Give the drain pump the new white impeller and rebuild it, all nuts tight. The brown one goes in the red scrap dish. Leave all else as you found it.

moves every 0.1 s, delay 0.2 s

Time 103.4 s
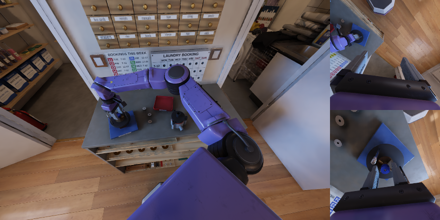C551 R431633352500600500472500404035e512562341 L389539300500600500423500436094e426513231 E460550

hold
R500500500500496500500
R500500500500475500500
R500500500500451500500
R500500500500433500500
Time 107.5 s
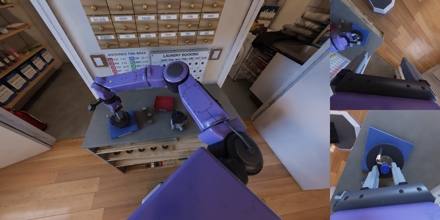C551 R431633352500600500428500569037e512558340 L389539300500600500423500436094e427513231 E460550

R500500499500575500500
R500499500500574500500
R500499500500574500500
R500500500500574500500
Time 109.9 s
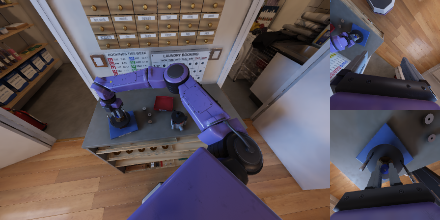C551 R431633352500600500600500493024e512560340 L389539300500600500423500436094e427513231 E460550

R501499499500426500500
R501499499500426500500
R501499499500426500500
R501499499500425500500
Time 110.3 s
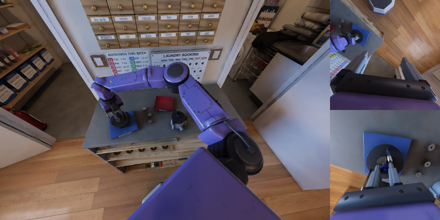C551 R431633352500600500568500573024e512559340 L389539300500600500423500436094e427513231 E460550

R501499500500425500500
R501499500500425500500
R501499500500426500500
R501499500500426500500
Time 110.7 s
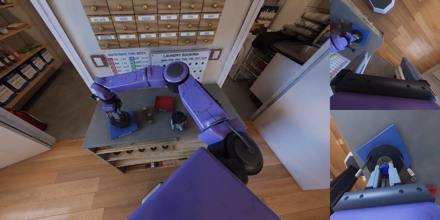C551 R431633352500600500485500599024e512559340 L389539300500600500423500436094e427513231 E460550

R501499500500426500500
R501499500500425500500
R501499500500425500500
R501499500500425500500
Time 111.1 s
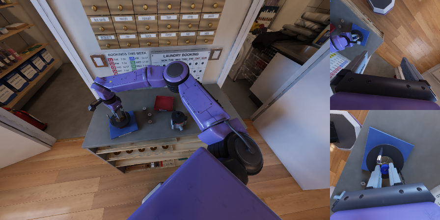C551 R431633352500600500413500550024e512558340 L389539300500600500423500436094e427513231 E460550

R501499500500426500500
R501499500500430500500
R500499500500451500500
R500499500500478500514
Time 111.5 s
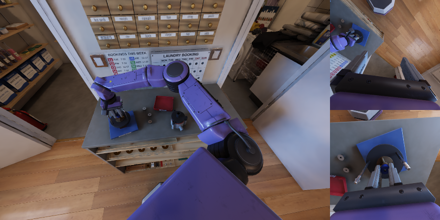C551 R431633352500600500407500463024e512558340 L389539300500600500423500436094e427513231 E460550

R500499500500517500500
R500499500500548500500
R500500500500568500500
R500500500500574500500
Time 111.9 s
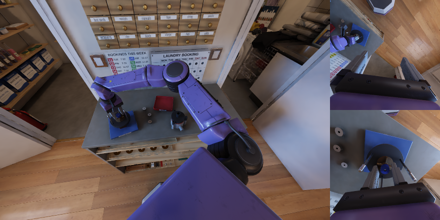C551 R431633352500600500427500432038e511558339 L389539300500600500423500436094e426513231 E460550

R501500500500574500500
R501500500500574500500
R501500500500574500500
R500500500500575500500
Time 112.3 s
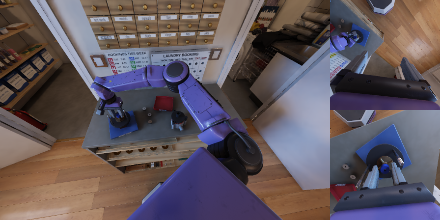C551 R431633352500600500400500509038e511558340 L389539300500600500423500436094e427513231 E460550

R500500500500575500500
R500500499500575500500
R500500499500574500500
R500500499500574500500
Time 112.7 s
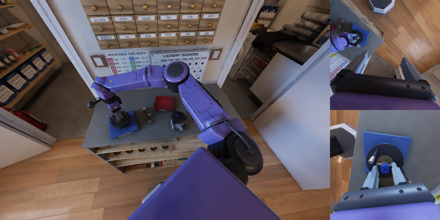C551 R431633352500600500445500584038e512559340 L389539300500600500423500436094e427513231 E460550

R500500500500574500500
R500500500500574500500
R500500500500574500500
R500500500500575500500
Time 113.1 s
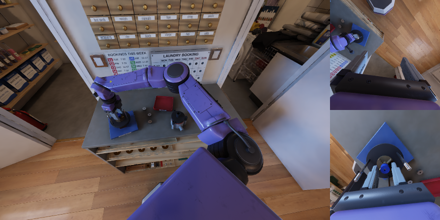C551 R431633352500600500531500595038e512559340 L389539300500600500423500436094e427513231 E460550

R500499500500575500500
R500500500500575500500
R500500500500574500500
R500500500500574500500e500500500
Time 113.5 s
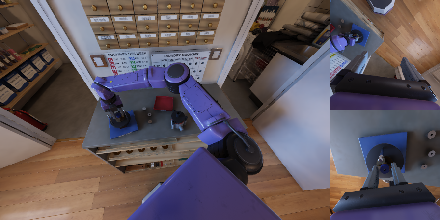C551 R431633352500600500594500535038e512560340 L389539300500600500423500436094e427513231 E460550

R500499500500574500500
R500499500500571500500
R500500499500550500500
R500500500500522500462
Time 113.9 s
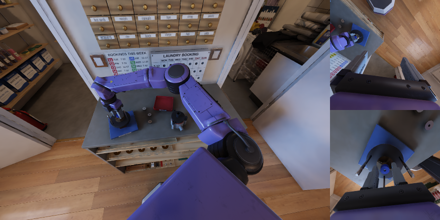C551 R431633352500600500586500449038e512561341 L389539300500600500423500436094e427513231 E460550

R500500500500482500500
R500500500500452500500
R501500500500432500500
R501500500500426500500
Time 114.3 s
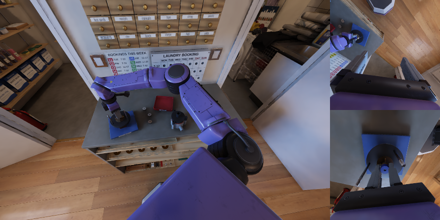C551 R431633352499600500561501421023e512561341 L389539300500600500423500436094e427513231 E460550

R501500500500425499500
R501500500500425499500
R501500500500426500500
R501500500500426500500
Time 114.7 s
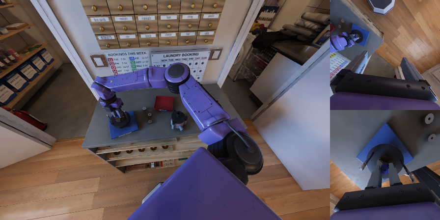C551 R431633352500600500600500493023e512560341 L389539300500600500423500436094e427513231 E460550

R501500500500426500500
R501500500500425500500
R501500500501425500500
R501500500501425500500
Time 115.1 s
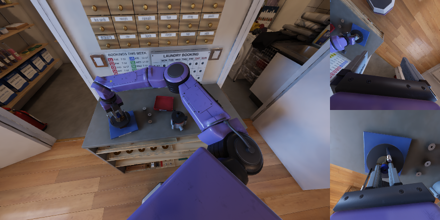C551 R431633352500600499568501573023e512559340 L389539300500600500423500436094e427513231 E460550

R501500500500426500500
R501500500500426500500
R501500500500426500500
R501500500500425500500
